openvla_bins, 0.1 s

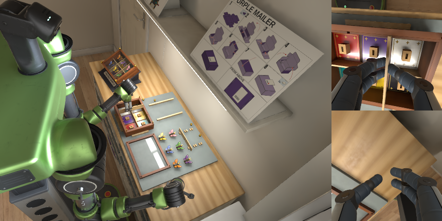R 33 421 1071, -11 65 75, -33 69 -64, 14, tips 0 -16 146, 12 15 147, -12 15 147. L -250 -10 1443, -6 74 67, -42 -62 66, 0, tips 0 8 145, 12 -7 146, -12 -7 147. Base. Camera 1982, 11 -65 -75

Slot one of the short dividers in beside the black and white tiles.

128 128 128 128 128 128 28 128 128 128 128 128 128 128 128 128 128 130 131 128 128 128 0 128 128 128 128 128 128 128 128 128 128 128 128
